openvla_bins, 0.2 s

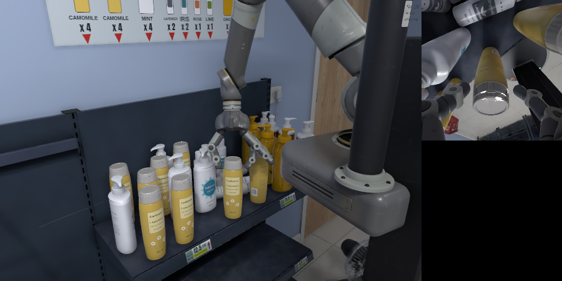R 75 75 995, 3 100 9, 99 -2 -13, 74, tips 0 -49 175, 30 124 157, 0 48 178, -30 124 157. Base. Camera 601, -3 -94 -33

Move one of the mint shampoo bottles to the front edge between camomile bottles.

127 116 126 128 128 128 125 128 128 128 128 128 128 128 128 128 128 128 128 128 128 128
